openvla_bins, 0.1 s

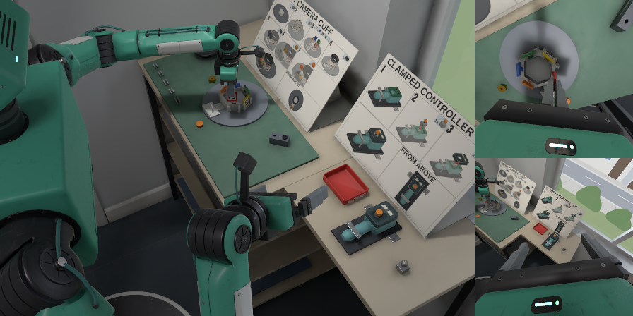R 92 60 877, 56 -23 79, 81 -2 -58, 110. L -19 -209 1584, 4 65 76, -8 76 -64, 4. Base. Camera 2023, -4 -65 -76

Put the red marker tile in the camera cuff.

128 128 128 128 128 128 255 128 129 129 128 128 128 0 128 128 128
